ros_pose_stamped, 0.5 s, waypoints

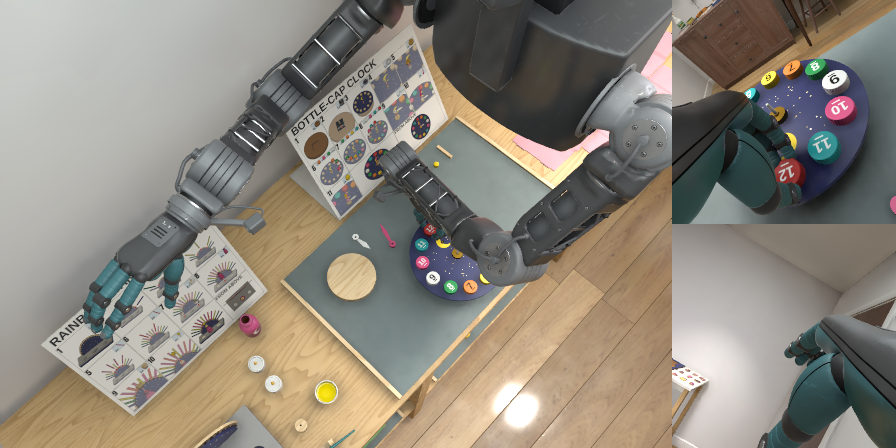R 747 -83 649, 72 16 -67, 67 6 74, 96, tips 15 -12 123, 21 106 124, 4 106 125, -13 107 122. L 166 -28 59, 0 0 -100, 12 -99 0, 23, tips 14 -26 124, 23 -65 125, 5 -65 125, -10 -43 55. Base. Camera 677 313 1439, -24 -34 -91, -71 70 -8
right_pose: {position: {x: 0.7471, y: -0.0833, z: 0.6490}, orientation: {x: 0.603, y: 0.688, z: 0.326, w: 0.239}}
right_gripper: {position: 0.0960}
right_thumb: {thumb_x: 0.0150, thumb_y: -0.0121, thumb_z: 0.1230}
right_index: {index_x: 0.0211, index_y: 0.1057, index_z: 0.1242}
right_middle: {middle_x: 0.0040, middle_y: 0.1064, middle_z: 0.1253}
right_ring: {ring_x: -0.0125, ring_y: 0.1067, ring_z: 0.1216}
left_pose: {position: {x: 0.1655, y: -0.0277, z: 0.0595}, orientation: {x: -0.998, y: -0.060, z: 0.000, w: 0.001}}
left_gripper: {position: 0.0234}
left_thumb: {thumb_x: 0.0136, thumb_y: -0.0264, thumb_z: 0.1240}
left_index: {index_x: 0.0234, index_y: -0.0645, index_z: 0.1250}
left_middle: {middle_x: 0.0051, middle_y: -0.0650, middle_z: 0.1249}
left_ring: {ring_x: -0.0100, ring_y: -0.0432, ring_z: 0.0553}
base: {forward: 0.0000, left: 0.0000, turn_left: 0.000}

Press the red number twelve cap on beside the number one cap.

right_pose: {position: {x: 0.7470, y: -0.0834, z: 0.6489}, orientation: {x: 0.603, y: 0.688, z: 0.326, w: 0.239}}
right_thumb: {thumb_x: 0.0149, thumb_y: -0.0120, thumb_z: 0.1231}
right_index: {index_x: 0.0211, index_y: 0.1056, index_z: 0.1243}
right_ring: {ring_x: -0.0126, ring_y: 0.1067, ring_z: 0.1216}
left_pose: {position: {x: 0.1656, y: -0.0279, z: 0.0516}, orientation: {x: -0.998, y: -0.060, z: -0.003, w: -0.002}}
left_gripper: {position: 0.0088}
left_thumb: {thumb_x: 0.0164, thumb_y: -0.0557, thumb_z: 0.1139}
left_index: {index_x: 0.0213, index_y: -0.0495, index_z: 0.1200}
left_middle: {middle_x: 0.0061, middle_y: -0.0501, middle_z: 0.1189}
